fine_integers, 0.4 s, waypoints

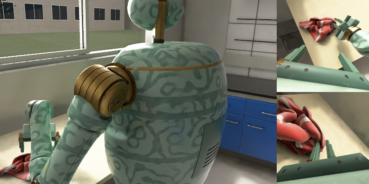R 608 -21 50, 86 4 -51, 44 -57 70, 20. L 467 136 183, 43 -22 -88, -58 -81 -8, 110. Base. Camera -388 700 684, 55 -79 -27, -82 -58 3
60798,-2071,5033,21175,11483,12432,2000,46664,13594,18252,28165,-9368,7493,11000,0,0,0

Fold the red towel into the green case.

62427,-2390,5069,21183,11478,12434,1999,46657,13584,18242,28166,-9370,7489,11000,-5,6,0
